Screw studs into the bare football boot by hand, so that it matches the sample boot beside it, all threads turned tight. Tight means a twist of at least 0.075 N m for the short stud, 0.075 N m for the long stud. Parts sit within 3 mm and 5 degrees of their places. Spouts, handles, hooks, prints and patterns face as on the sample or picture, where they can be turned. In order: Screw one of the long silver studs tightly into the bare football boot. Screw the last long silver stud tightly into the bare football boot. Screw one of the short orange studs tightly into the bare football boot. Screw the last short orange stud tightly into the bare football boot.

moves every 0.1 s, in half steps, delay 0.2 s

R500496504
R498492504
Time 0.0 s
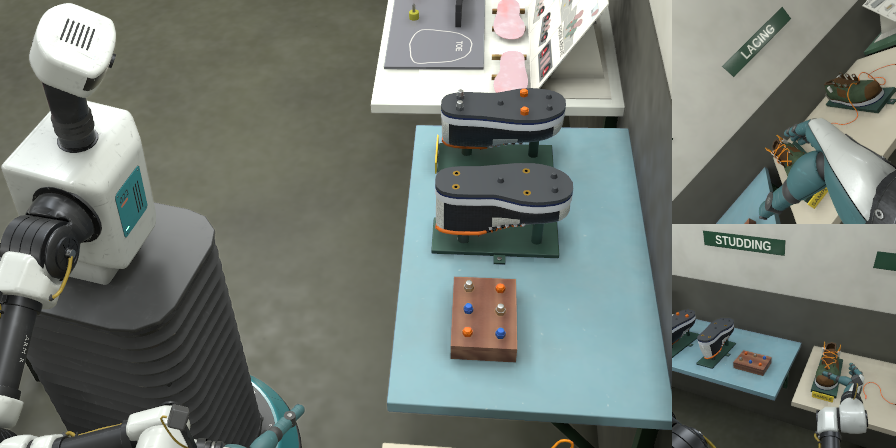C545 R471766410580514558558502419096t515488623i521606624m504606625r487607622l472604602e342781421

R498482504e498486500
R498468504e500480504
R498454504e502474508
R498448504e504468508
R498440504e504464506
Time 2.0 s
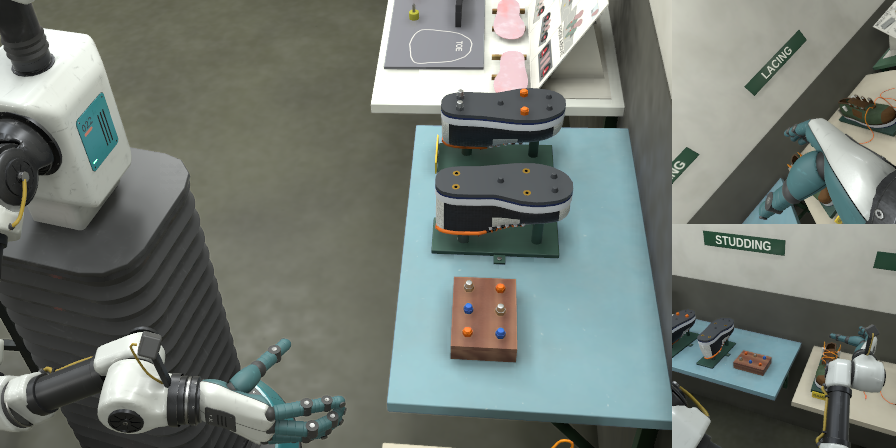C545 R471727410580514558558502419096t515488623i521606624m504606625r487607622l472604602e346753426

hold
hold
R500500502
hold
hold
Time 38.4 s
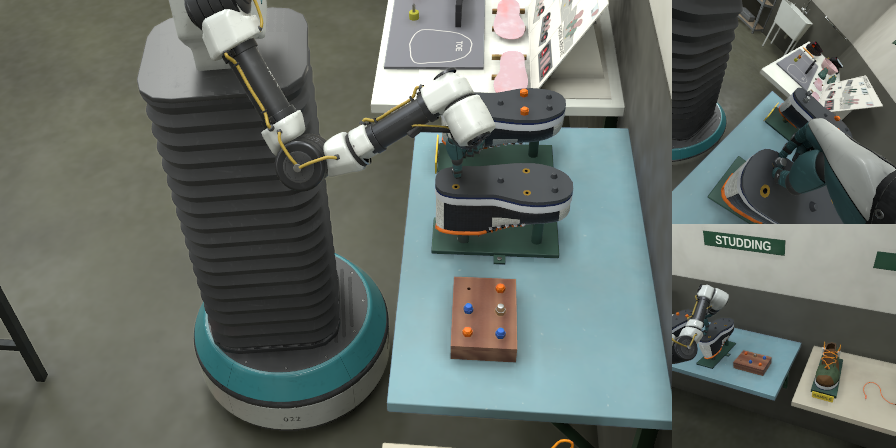C545 R536791575499600500509500600005t515532625i515561626m507544574r490540566l479540559e463765558

R499498501499592499500t502516495i503484494
R499498501499600499500m500500497r500500497
R499498501500602500500t502516495i503483494m500500497r500500497l501500498
R499498501501602499500m500500497l501501498
R500498503499600499500m500500497r500500497l500501498
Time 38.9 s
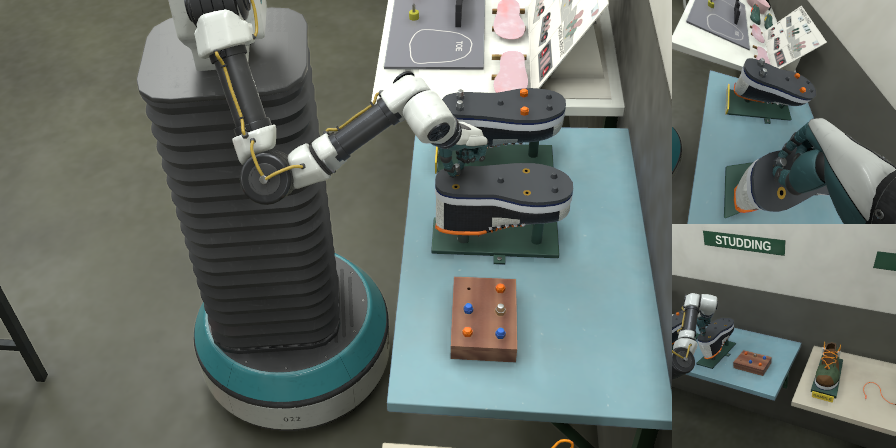C545 R536791575499600500576501565003t515534624i516560625m507544571r490540562l479540556e447767552

R500498503497598500500
R500498503499596501500m500500497r500501497l500500498
R499498501499598501500
R499498501499598501500i502484494m500500497l500501498
R500498503499600501500m500500497r499501499
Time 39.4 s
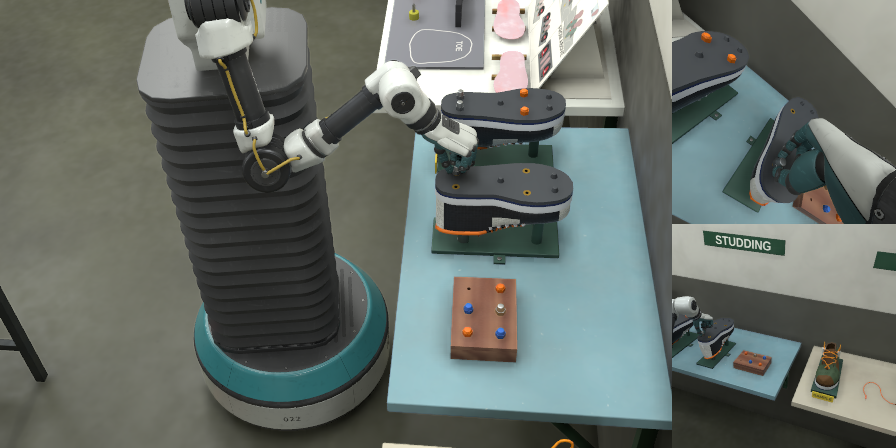C545 R536791575501600501598500481003t515533624i517559625m507544566r490541558l479541553e443782579

R500498503500602503500
R498498504500604503500
R498498504500604503500m500501500r500501499l500500499
R500498503499594501500
R499498501499580501500
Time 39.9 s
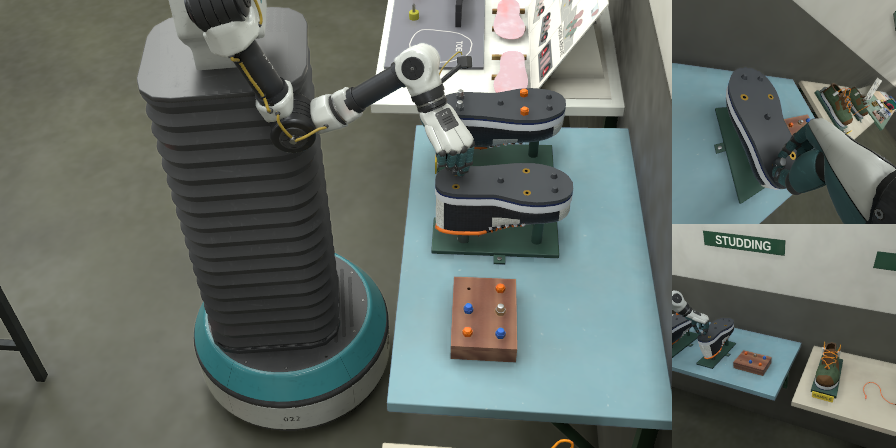C545 R536791575501600501544501410003t515533624i516559625m507544563r490542557l478542552e454782609

R499496501499554501500
hold
hold
Rt503516495i502485495r500501500
R499496501500496500500t501508498i501493498
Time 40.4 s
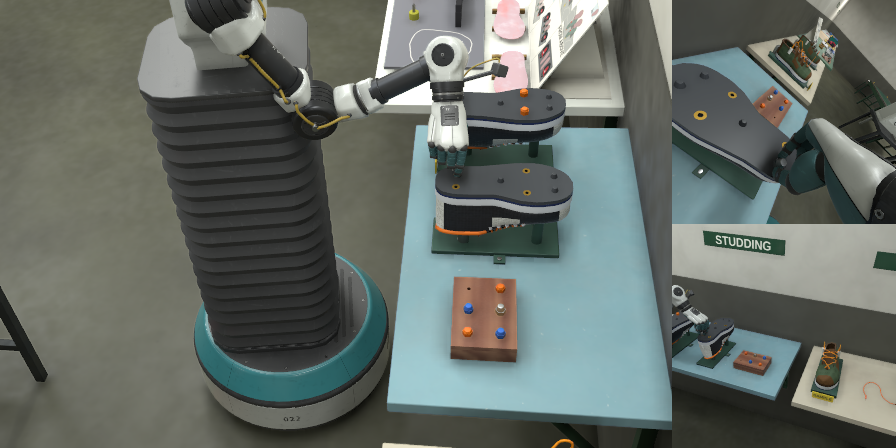C545 R536791575500600500495500400004t515533624i516559625m507545563r490542556l478542551e466777612

R499496501500490500500t499500500i500501500r500499500
R499496501500478500500t500498500i500502500r500499500
R499494501500464500500t500496500i500504500
R497496503500436500500t500495500i500506500m500499503r500499502l500499502
R499496501500412500500t500495500i499505500r500499504l500499503
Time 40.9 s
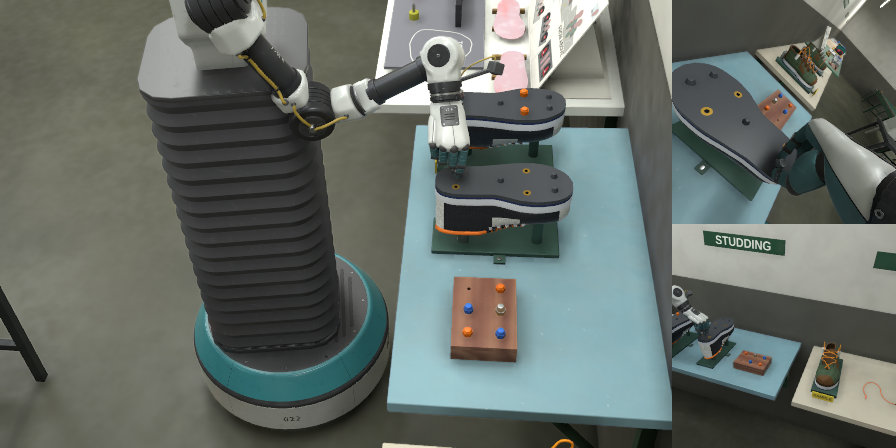C545 R536791575500600500507500400008t515530625i516561625m507545563r490542556l478542551e464778612

R499496501500398500500t500498500i499503500m499499507l501498506
R499494501500396497500m499500505r500499506l501500504
R500496503500398497500m500500503l500500502
R500496503500400500500m500500502r500500504l500500502
R500498503500402500500m500500502r500500502
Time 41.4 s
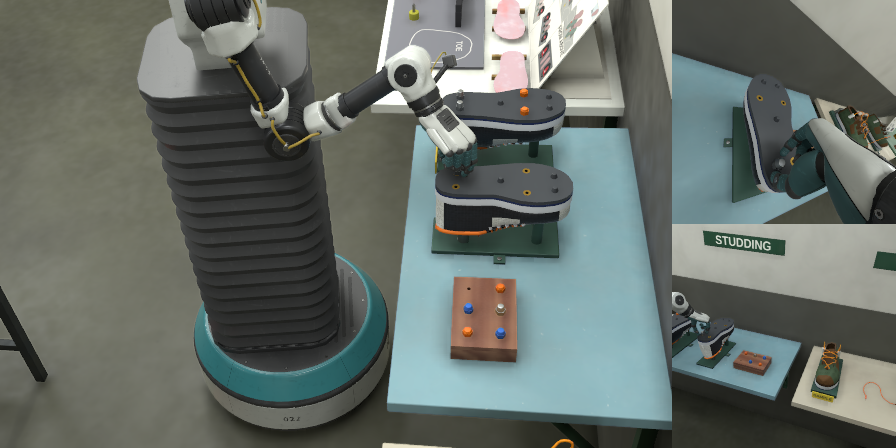C545 R536791574500600500578500437014t515526625i515567626m506544570r490540563l478540556e451783604

R500498503500404500500m500500502r500500502
R498498504501404501500m500500502l501500501
R498496504501406501500m500500502
R498498504503404500500m500500502l500500501
R500498503503400500500l500499501
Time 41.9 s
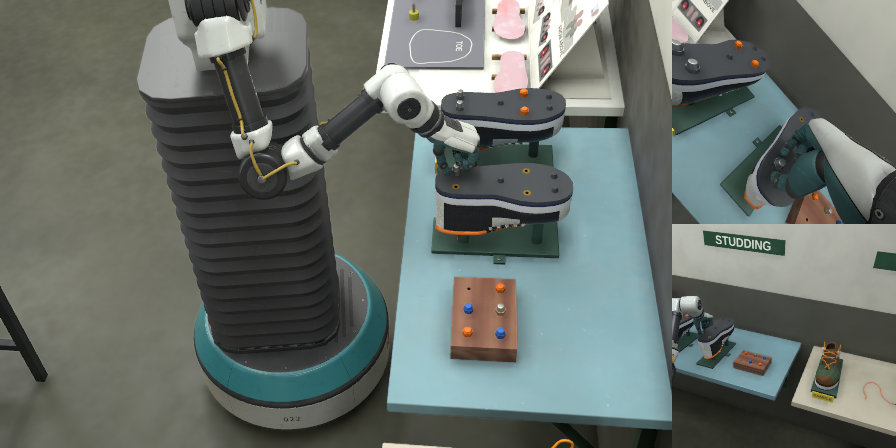C545 R536791575500600499598501521014t515526625i515567626m506543572r490540566l479540558e442779570

R501498501501398501500
R503498500501396501500
R501498501501394501500
R500498503501396501500
R500498503503418500500
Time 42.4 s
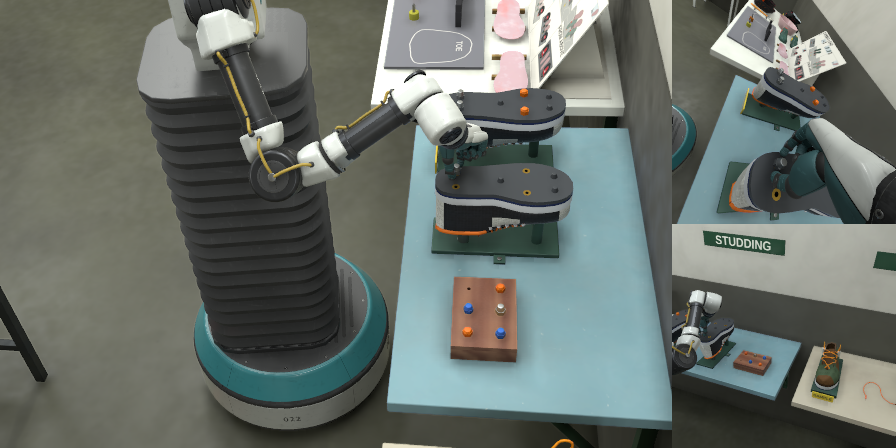C545 R536791575500600499542501591014t515526625i515567626m506543574r490540566l479539560e451766552

R500496503501458501500
R497496500499488501500
hold
hold
hold
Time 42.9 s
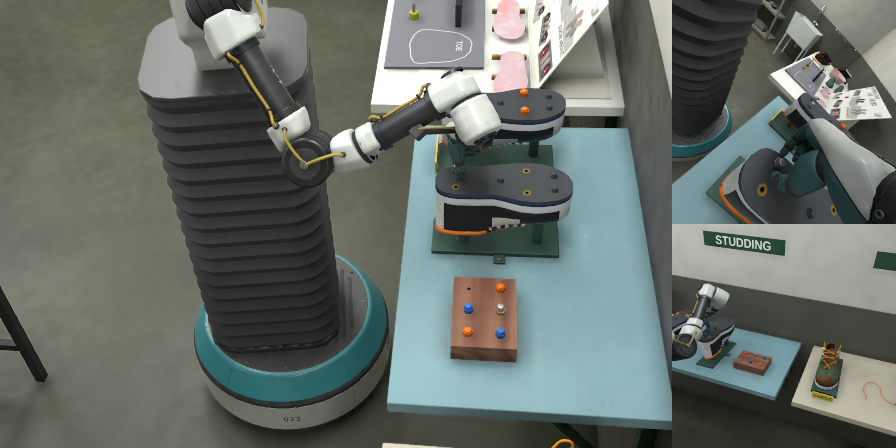C545 R536791575500600500496500600014t515526625i515567626m506543574r490540566l479539560e466765560

R500498503500502500500t500506500i500495500
R500498503500504500500
R500498503500506500500t500506500i500494500
R497498503499508499500t500505500i501494500
R497498503499512499500t500500499i501494500
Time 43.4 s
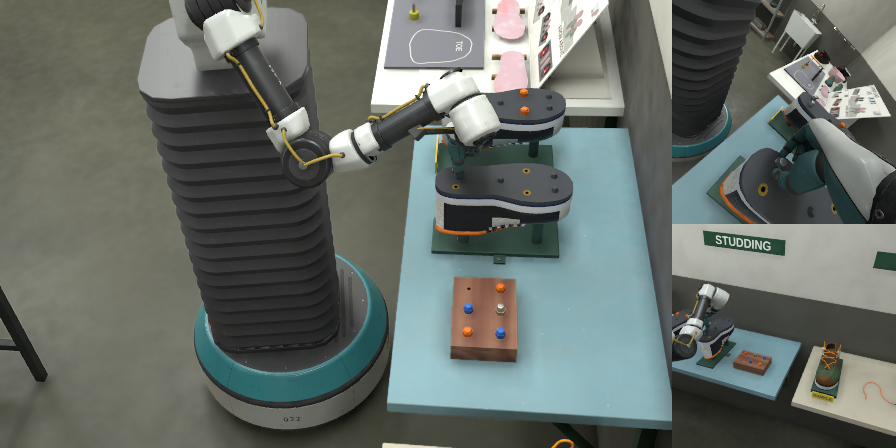C545 R536791575500600500498500600007t515531625i515563626m506543574r490540566l479539560e466765560

R497496503500520500500t501504499i501496499
R499498501500534500500t501511497i501491497m500500498r500500498l500501499
R497498500500552500500t502518494i502486494m500500497r500500497l501500497
R497498500500574500500t503519494i503484494m500500497r500500497l501500497
R499498501500594500500m500500497r500500497l501501497
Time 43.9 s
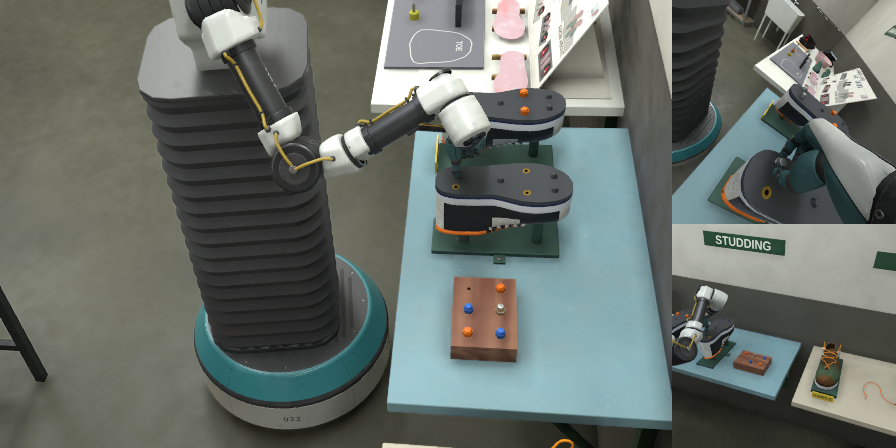C545 R536791575500600500519500598004t514532625i516559626m506543573r490540565l479539559e461766557

R499498501499602499500m500500497r500500497l501500497
R497498503499604499500t503517494i502483493m500500497r500500497l500500498
R498498504499602499500m500500497r500500497l500500498
R500498503500600500500
R500498503500598500500t504517495m500500497r500501497l500501498
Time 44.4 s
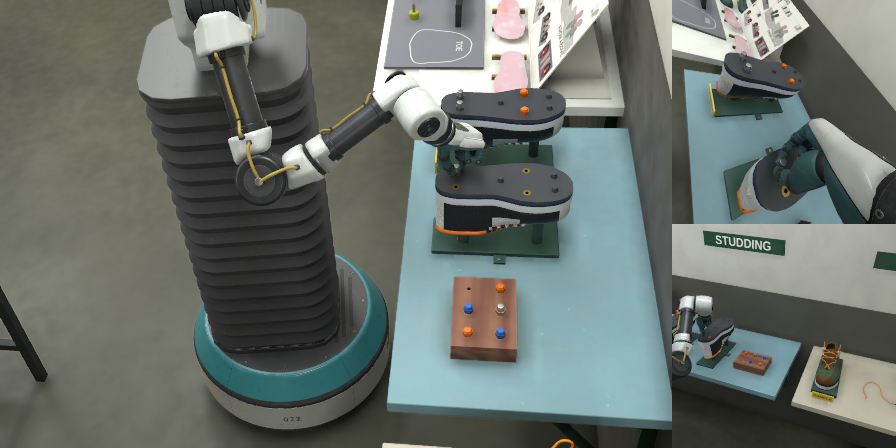C545 R536791575500600500587500550003t514534624i517560626m507544568r490540560l479539554e443770554

R500496503497598500500
R499496501497598500500
R500498503499598501500t503517494i502484494m500501498r499501499l500501499
R500498503499600501500
R500498503499602501500
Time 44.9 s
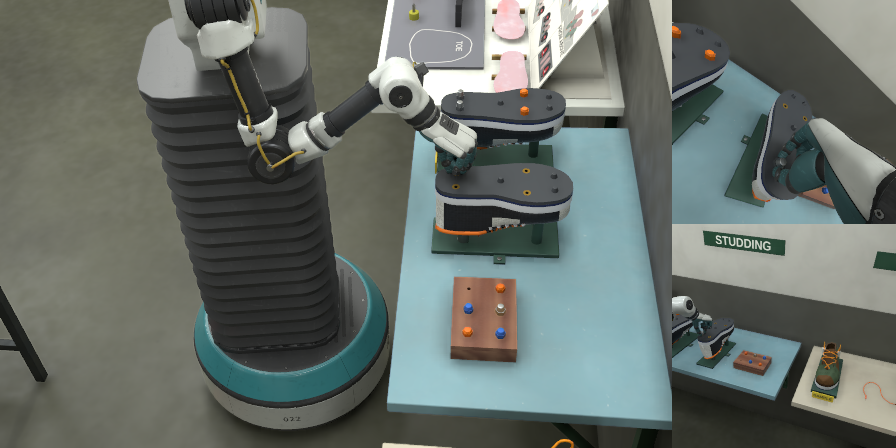C545 R536791574501600501593500464003t515533625i516559625m507544565r490541557l479541552e444783587

R500498503499604501500t503517494r500502499
R500498503500604503500
R500496503500596503500
R500496503497582503500
R500496503499556501500
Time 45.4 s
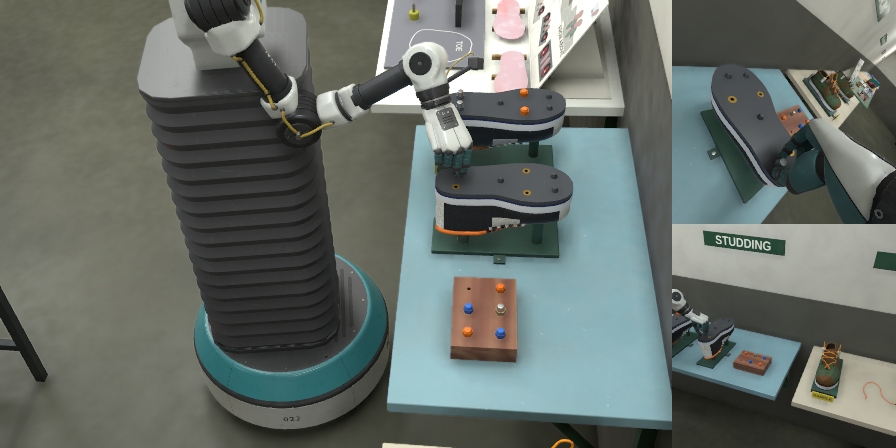C545 R536792575501600501527501404004t515533624i516559625m507545563r490543556l478541551e458781611

hold
hold
Rt504517495i502485495
R500496503499496501500t502508498i501493498
R500496503499492501500t499500500i501500500
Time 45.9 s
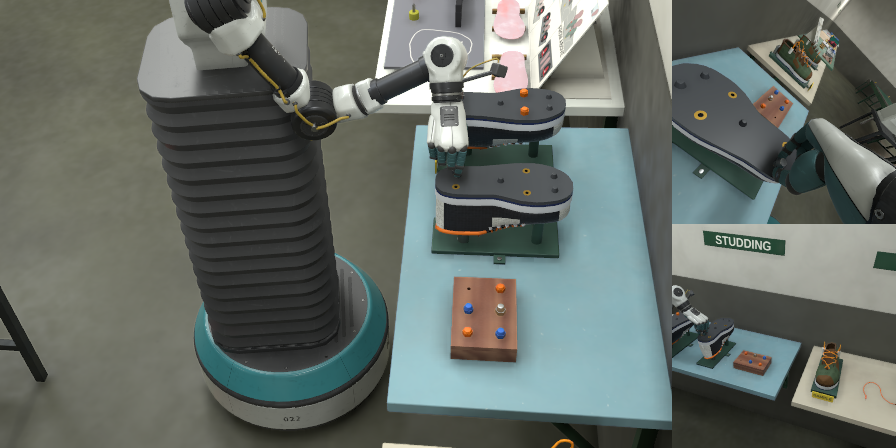C545 R536792575501600500495500400004t514533624i516559625m507545563r490543556l478541551e465777612

R499494501500480500500t500498500i500502500
R499494501500464500500t500496500i500504500
R497496503500436500500t500494500i499507500m500500502r500499502l500499502
R498496504501410501500m500497504r500499504l501497503
R499496501500398500500t500498500m500499507r500497505l500498505
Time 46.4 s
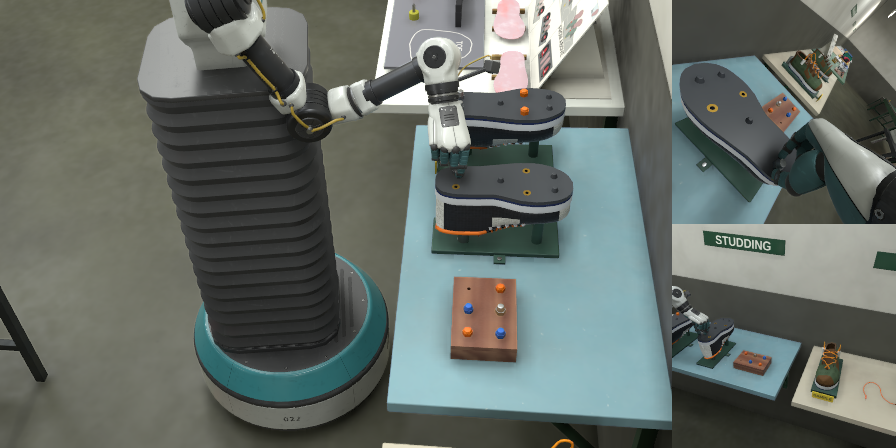C545 R536791575500600500516500401010t514529625i516563625m507545563r490543556l478541551e463778612

R499494501499398499500m500500504r500499506
R499496501499398499500m500500502l501499503
R500496503500400500500m500500502r500501503l501500502
R500498503500402500500t501500500r500500502l501500502
R500498503503404500500m500500502
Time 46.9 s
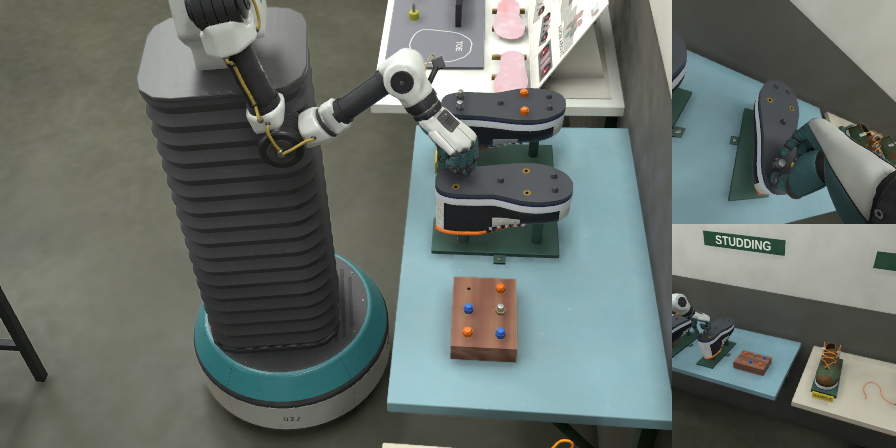C545 R536791574500600499588500453014t514526625i515568626m507543569r490541564l479538557e449784600

R498498504503406500500m499500502r500499501l500500501
R498496504501406501500m499500502
R500498503501402501500m500500502
R501498501501400501500m500501502
R500498500503398500500
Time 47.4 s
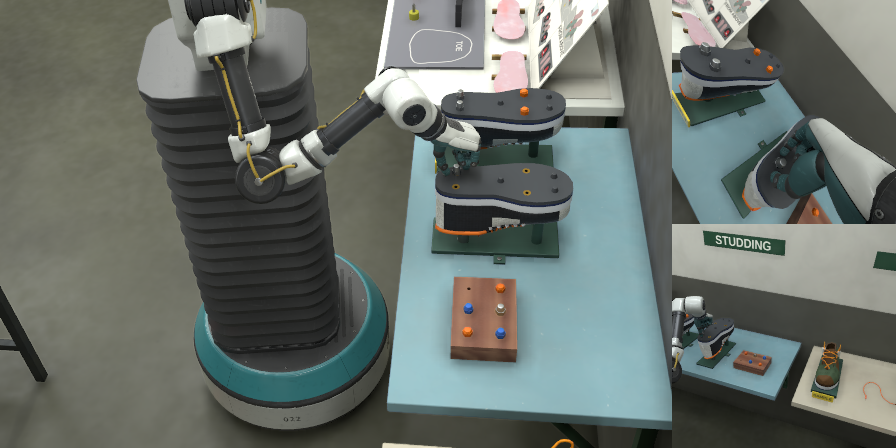C545 R536791575500600499593501538014t515526625i515568626m506543573r490540566l479539559e442776563

R501498501503398500500
R501498501501396501500
R500498503501396501500
R500498503501418501500
R500498503500458500500
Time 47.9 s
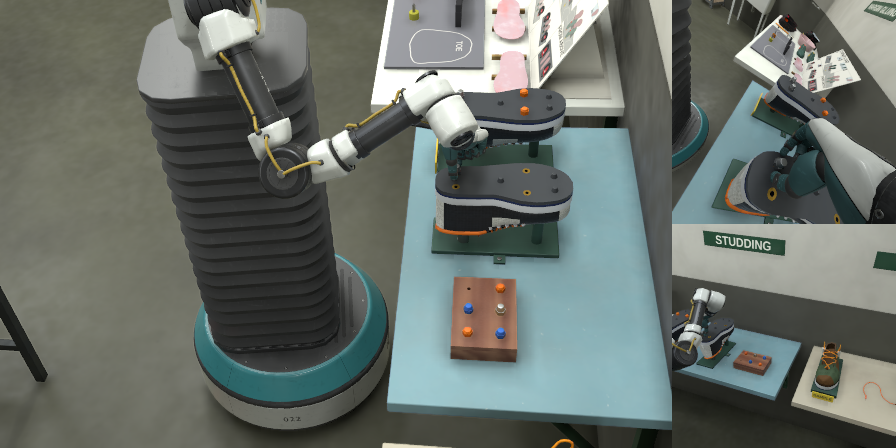C545 R536791575500600500524500597015t515526625i515568626m506544574r490540566l479539559e456766554

R497496500500488500500
hold
hold
R499498501499504501500t500506500i500494500
hold
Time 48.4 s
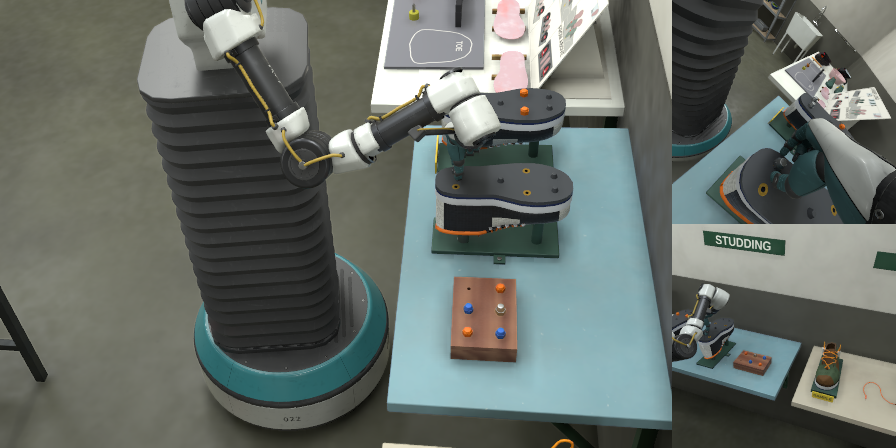C545 R536791575500600501496499600015t515526625i515568626m506544574r490540566l479539559e466765560

R498498504500506500500t499506500i500494500
R498498504500508500500t500505500i501493500
R499498501499512499500t500501500i501494500
R499498501499518499500t500503499i500496499
R499498501500534500500t501510497i501492497m500500499
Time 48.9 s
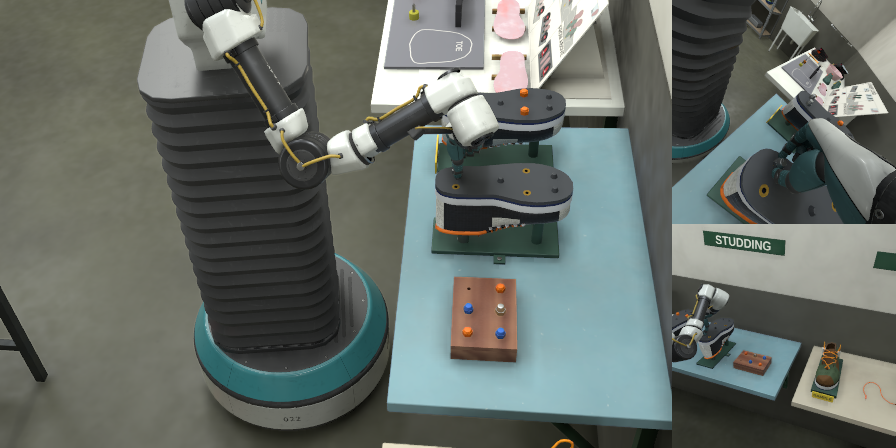C545 R536791575500600500501500600006t515531625i516560626m506544574r490540566l479539559e465765559

R500498500500552500500t502516495i502486495m500500497r500500497l501501498
R499498499500576500500t502520493i503482493
R497498500500594500500m500500497r500500497l501500497
R499498501499602499500t502518494m500500497r500500497l500500498
R499498501499602499500m500500497r500500497l500500498
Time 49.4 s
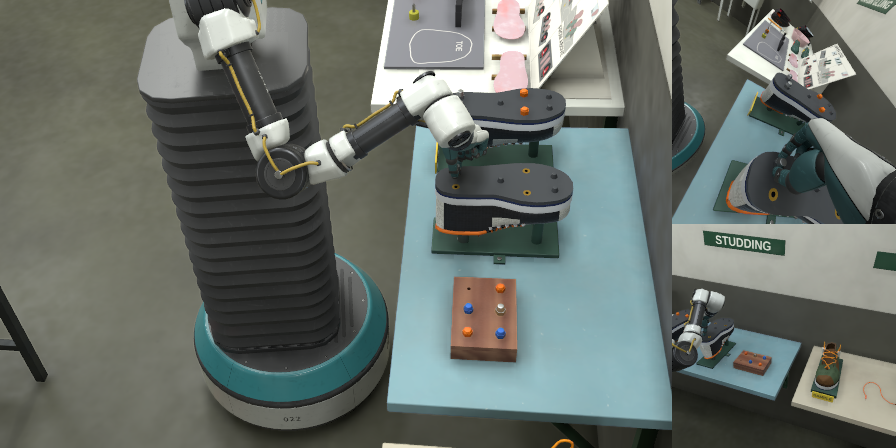C545 R536791575499600500547500588003t515533624i516559626m506544572r490540563l479539557e454766553

R499498501499602499500m500500497r500500497l500500498
R500498500499600501500
R500498500499600501500m500500497r500501497l500501498
R499498501499598501500
R499498501497596500500m500500497l500501498
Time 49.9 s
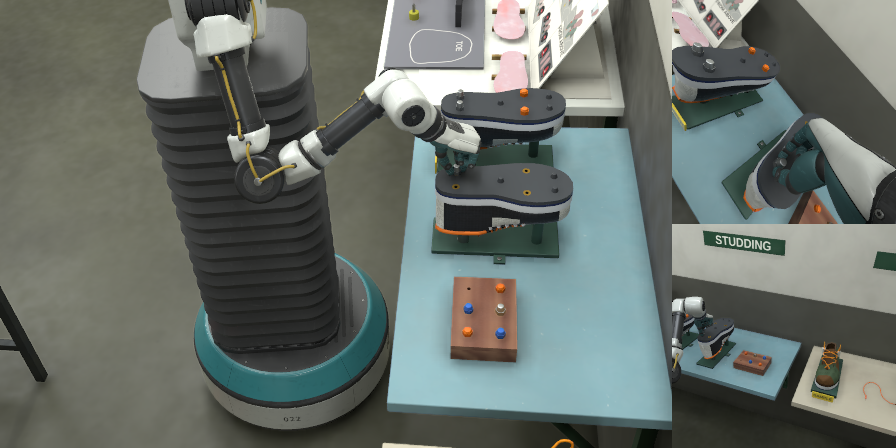C545 R536791575500600501599500516003t515533624i516559626m506544568r490540559l479539554e441776564

R499498501499596501500m500500497r499501499
R499498501497600503500
R499498501497602503500
R497498503499604501500m500501499r500501499l500501499
R496498501499604501500
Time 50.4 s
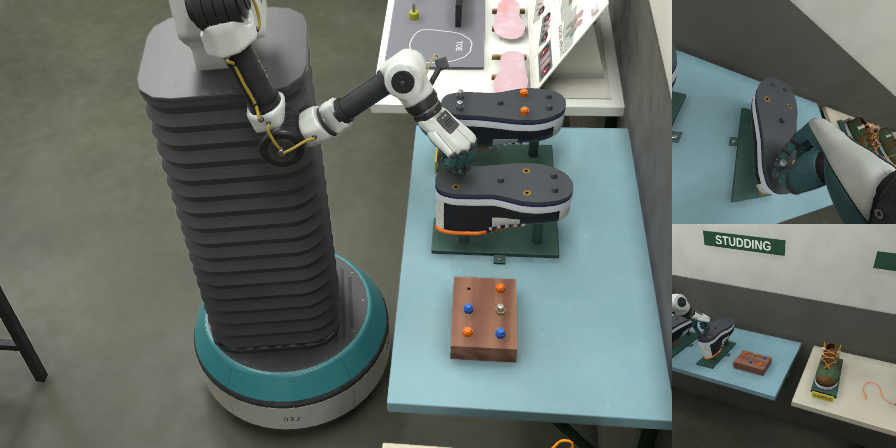C545 R536791575500600501574500433003t515533624i516559626m506544563r490541557l478541552e449784601

R499498501500594503500
R499498501500580503500
R497498503499552501500
R497498503499524501500
hold
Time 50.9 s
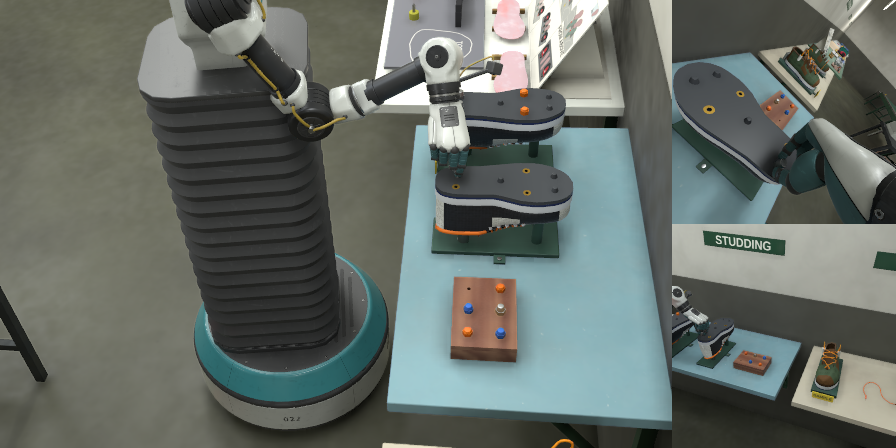C545 R536791575500600500500500400004t515533624i516559626m506545563r490542556l478542551e464778612

hold
R497498503501496499500t502513496i502488496r500501500
R499496501501490499500t500504499i500496499r500501500
R499496501500478500500t500499500i500501500r500499500
R499496501500464500500t500497500i500503500r500499500
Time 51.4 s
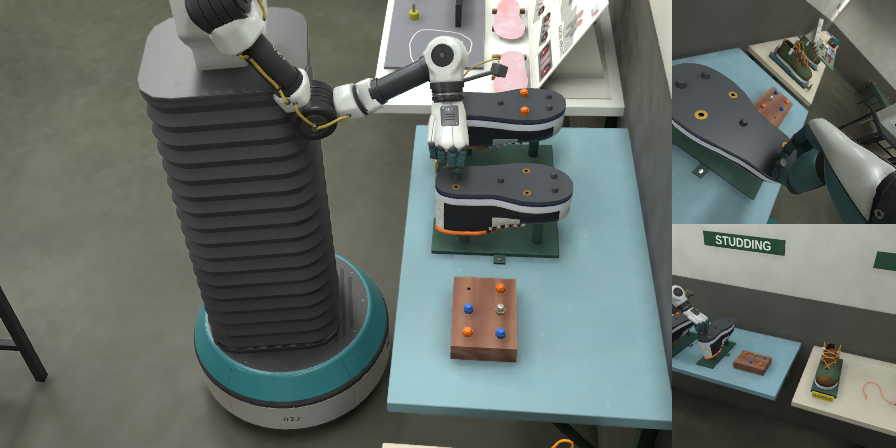C545 R536791575500600500497500400004t515533625i516559626m506545563r490543556l478542551e466777612

R499496501500436500500t499495500i499506500m500500501
R499494501500410500500t500493499i500508499m500501503r500499502l500499501
R499494501500398500500t500496500m500499506r500499506l501498505
R499494501500398500500t500499500i500503500m500498508r500499505
R499496501500398500500i499500500
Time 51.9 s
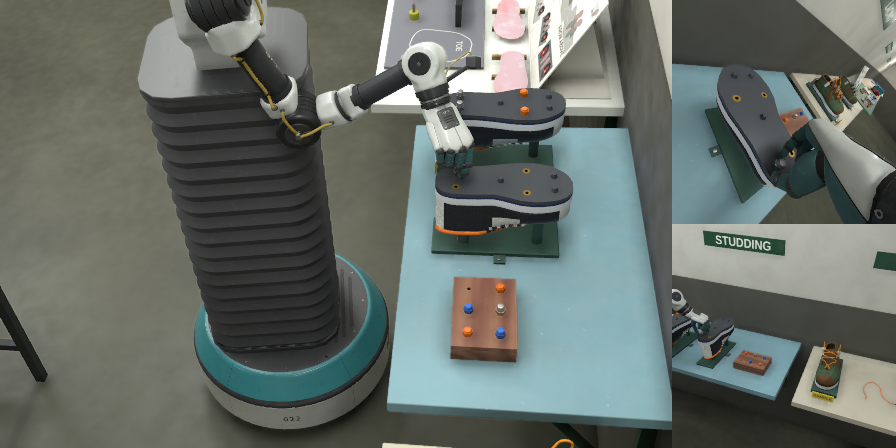C545 R536791575500600500549501413015t515526624i515567625m506546565r490541557l478541552e457781611

R500496503500400497500m500500502r500500502l501499503
R500498503501402499500i500499500m500500502r500500502
R500498503500404500500r500500502l500500502
R500496503500404500500m500500502r500500502l500500502
R500496503503406500500i500499500m500500502r500500502
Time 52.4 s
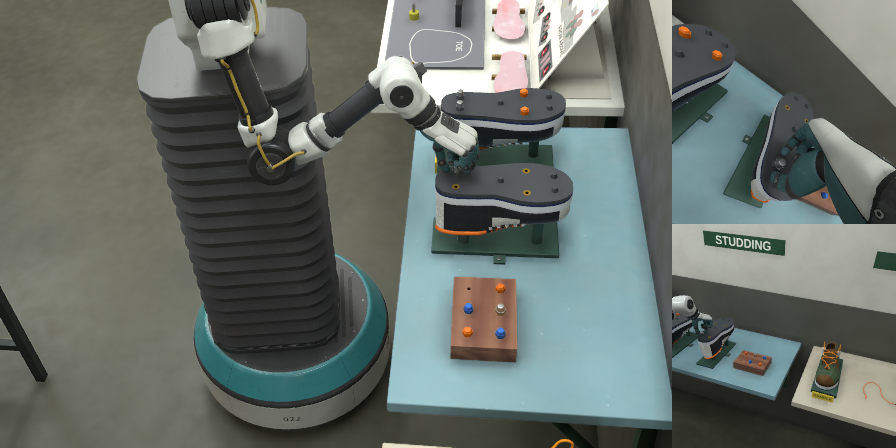C545 R536791575500600500599500487015t515526625i515568625m507543572r490540563l479539558e445783586

R500498503501404501500r500500502
R500498503501400501500
R501496501503398500500
R503496500503396500500
R500498500501396501500
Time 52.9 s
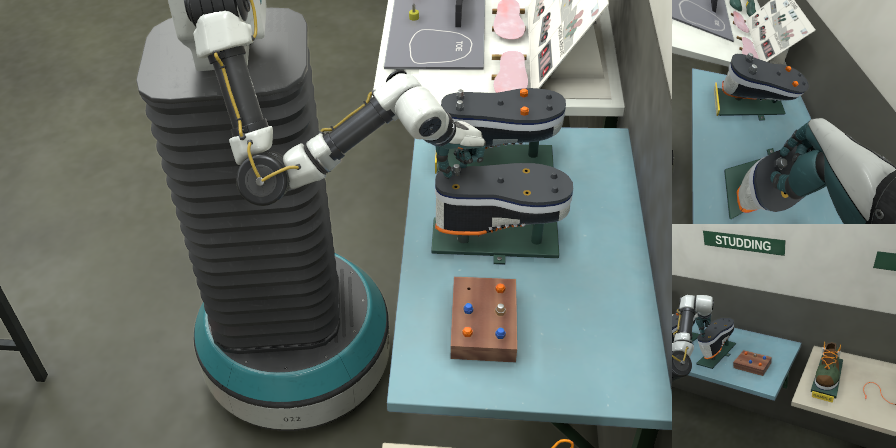C545 R536791575500600499572501569014t515526625i515568625m507543574r490540566l479539559e444770554

R500500503501396501500
R500498503500418500500
R500496503500458500500
hold
hold
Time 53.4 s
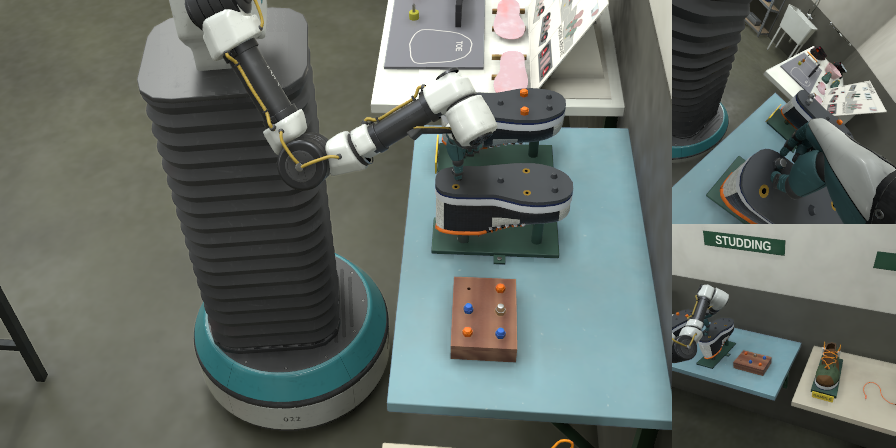C545 R536791575500600500498500600014t515526625i515567625m507543574r490540566l479539559e464765559

R497498500500500500500
hold
Rt500506500i500495500
R500498503500504500500
R500498503500506500500t500505500i500495500
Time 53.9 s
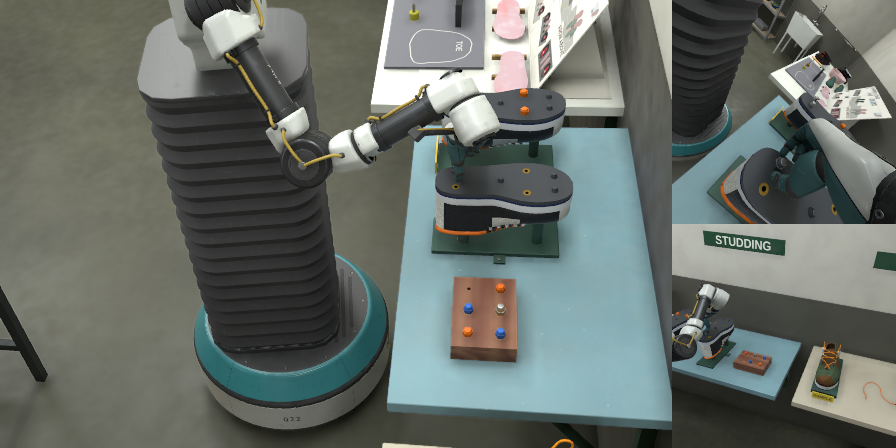C545 R536792575500600500496500600014t515526625i515567625m507543574r490540566l479539559e466765560

R497498503500506500500t500505500i500501500
R497498503500510500500t500505500
R499498501500514500500t501501500i500499500
R499498501500526500500t502507497i501491498m500500499r500500499
R497498503500542500500t502513495i502485496m500500497r500500497l500500498
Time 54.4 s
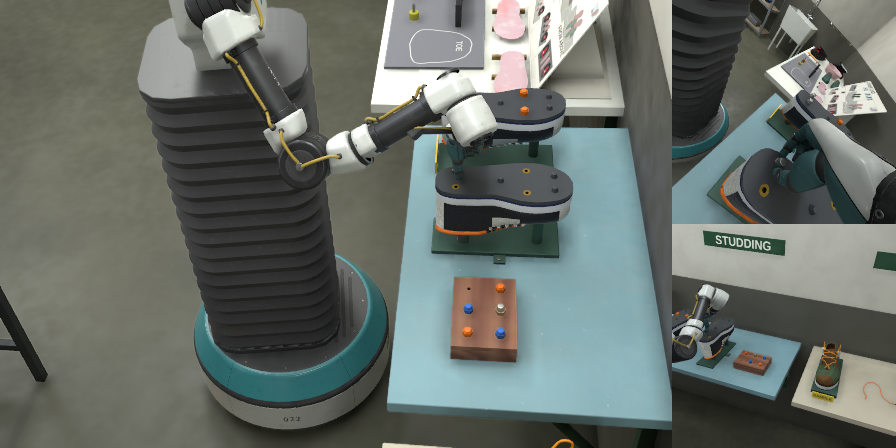C545 R536791575500600500503500600007t514532625i515564625m507543574r490540566l479539559e464765559

R497498503500564500500t502517494i502484494l501500497
R499498501500586500500m500500497r500500497
R499498501499600499500m500500497r500500497l501501497
R499498501499604499500m500500497r500500497
R499498501500602500500t503516495m500500497r500500497l500500498
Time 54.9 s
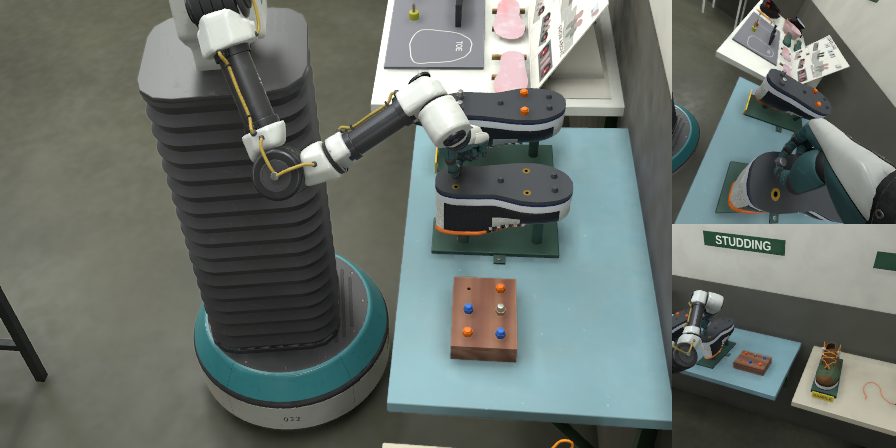C545 R536792575499600500555500583003t514534624i516560625m507544571r490540562l479539556e452766552

R500498503500600500500m500500497r500500497l500500498
R500498503499598499500
R500498503497598500500m500500497r500501498l500501498
R500498503499598501500
R500498503499598501500
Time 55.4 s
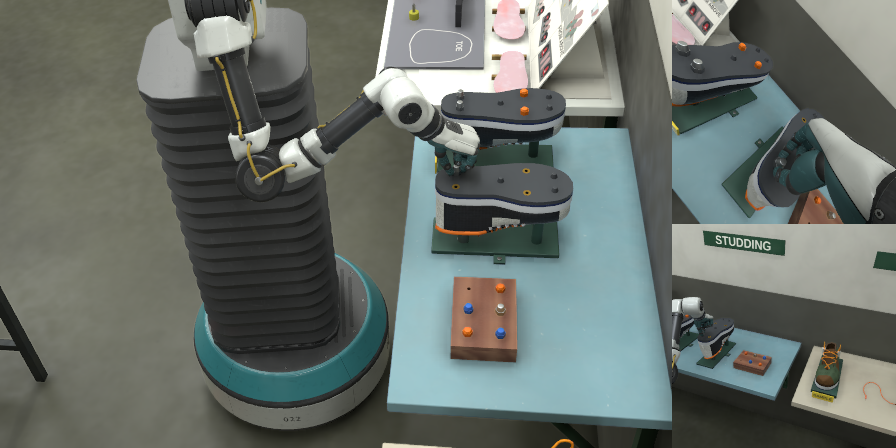C545 R536792575500600501600500507003t514534624i516560625m507544566r491540558l479540553e441778567

R499498501499600501500m500501498r499501499l500501499
R499498501499602501500
R500498503497604503500
R500498503497604503500r500501499l500501500
R500498503499600501500
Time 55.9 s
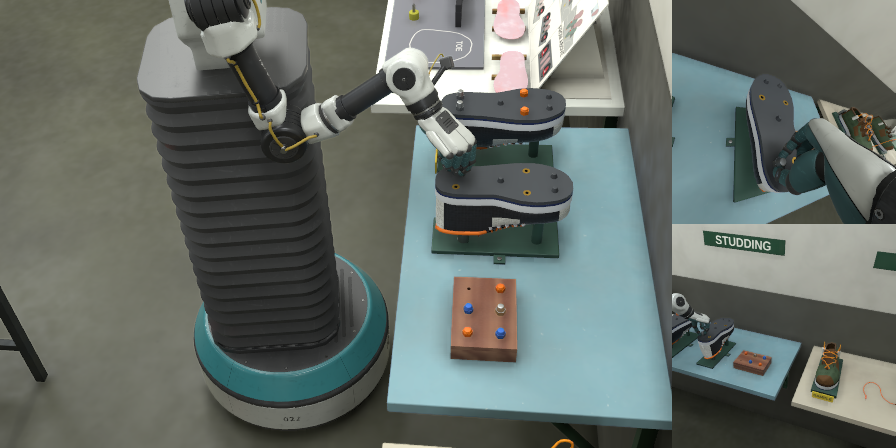C545 R536792575501600501567501426004t514534624i516560625m507545563r490542557l478541551e450783603

R499498501499588501500
R499498501499568501500
R499498501499538501500
hold
hold
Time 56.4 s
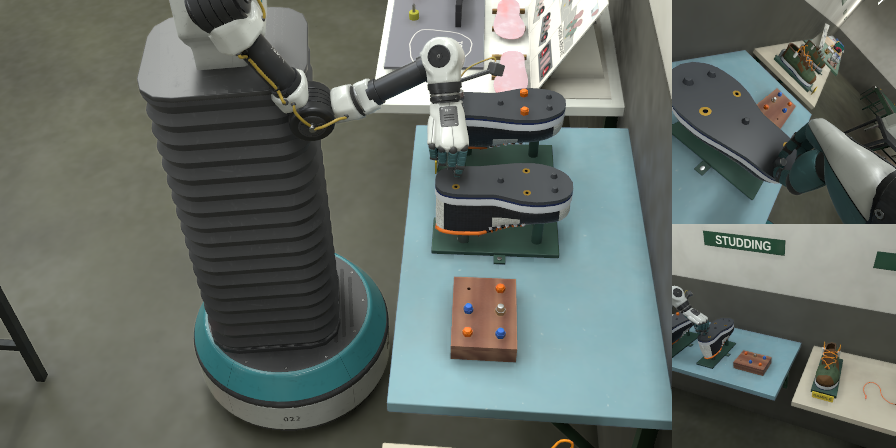C545 R536792575500600500497500400004t513534624i516560625m507545563r490542556l478542551e464778612

Rt504515495i502486496
R499496501500496500500t502507498i501493498
R499496501500488500500t499500500i500501500
R499496501500470500500t499498500i500503500
R500494503500448500500t499496500i500505500
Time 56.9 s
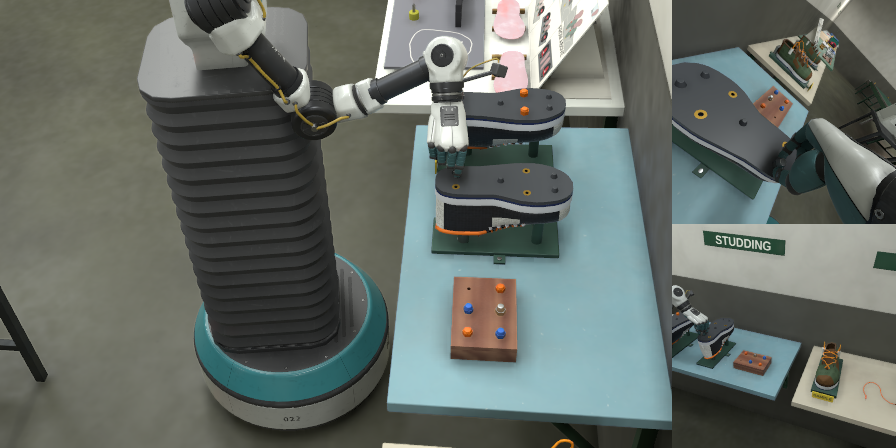C545 R536792575500600500497500400005t514533624i516560625m507545563r490542556l478542551e466777612

R499494501500420500500
R499494501500398500500t500496500i500502500m500500501r500500501
R499496501500388500500i500501500m500499505r500498503l500500503
R499496501499386499500t501498500i499502500m499500506r500498506l501498505
R500496503500394497500m499500506r500499504l501498506
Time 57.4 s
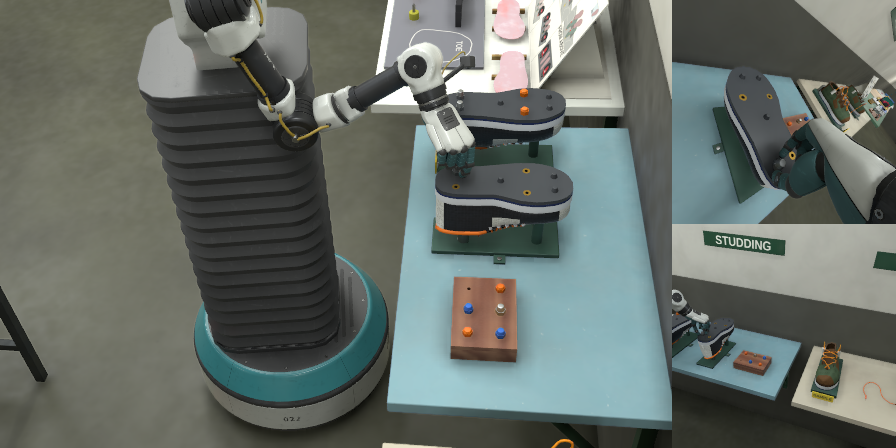C545 R536791575499600501559501419012t513528624i516565625m507545564r490542557l478542551e456781609

R500496503501400499500
R500498503501404501500t501500500r500500502l500500502
R498498504501404501500m500500502l500500502
R500498506503404500500m500500502r500500502
R498500504503400500500m500500502r500500502l500499501
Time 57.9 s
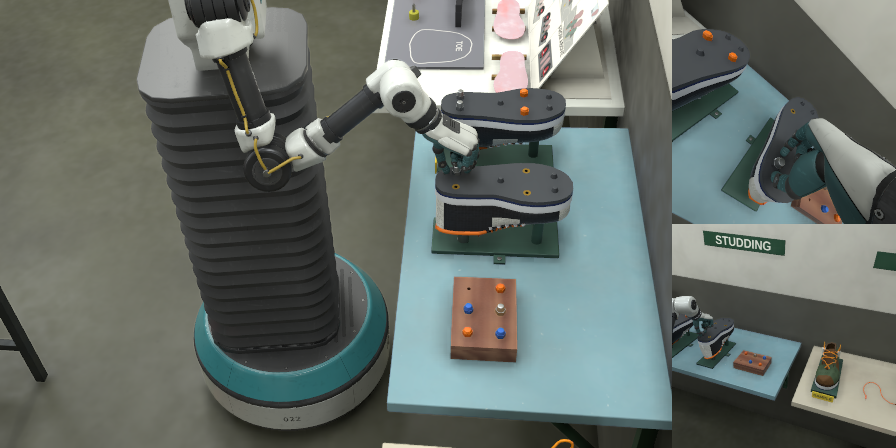C545 R536791574500600499600500499014t515526624i515567625m506544570r490540563l479540558e443782579

R500500503503404500500m500500502r500500502
R501498501501438499500m500500502r500500502
Rm500500502
hold
hold
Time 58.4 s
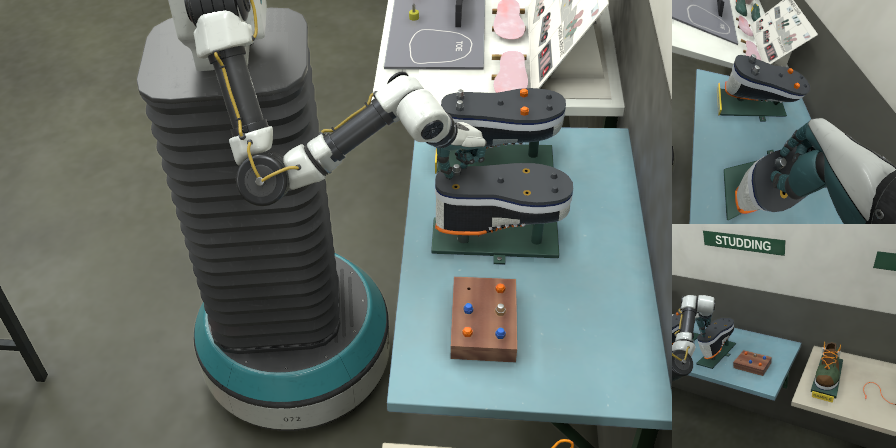C545 R536792575501600500575500566014t515526624i515567625m506544573r490540566l478539559e444769553

hold
hold
R500498500
R500498500
hold
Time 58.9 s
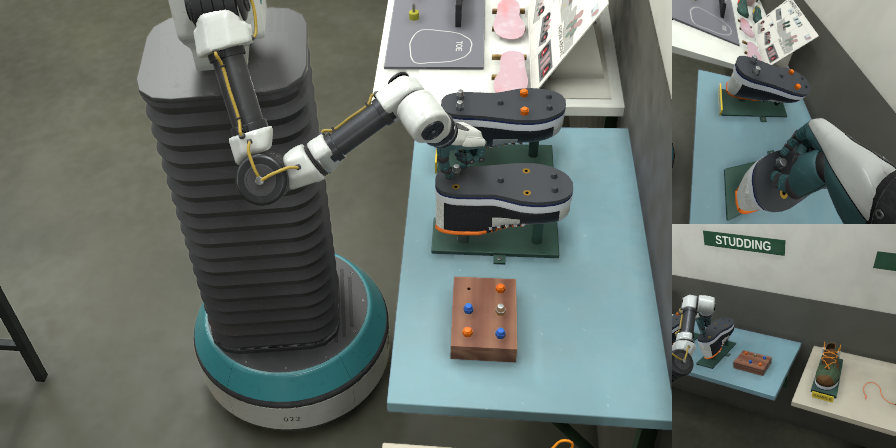C545 R536792575500600500575500566014t515526624i515567625m506543574r490540566l478539559e444768552

hold
Rt500505500i500496500
R500498503500504500500
R500498503500506500500t500505500i500496500
R500498503500508500500t500504500i501496500
R500498503500512500500t500504500i500496500
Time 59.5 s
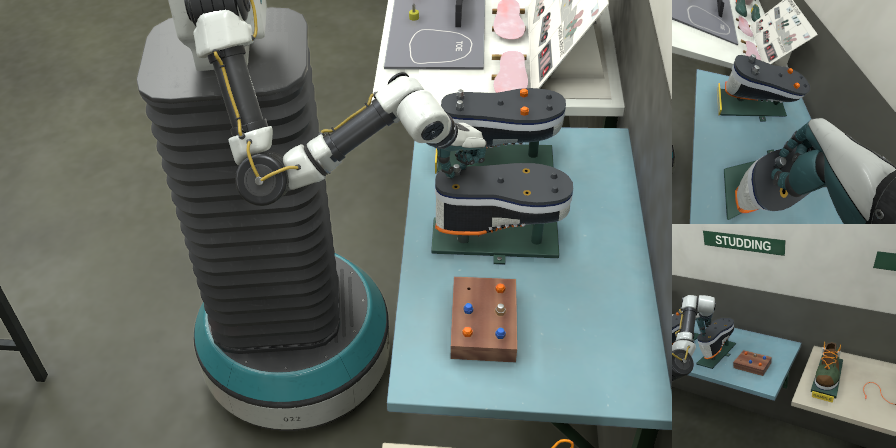C545 R536792575500600500577500564009t515530624i515564625m506544574r490540566l478539559e444768552

R500498503500518500500t500505500i500496500
R500500503500534500500t500501500i500499500
R500500503500552500500t501507498i501493498m500500499r500500499l501500499
R500500503499570501500t502514495i502487495m500500497r500500497l501500497
R500500503499586501500t503517494i503484494
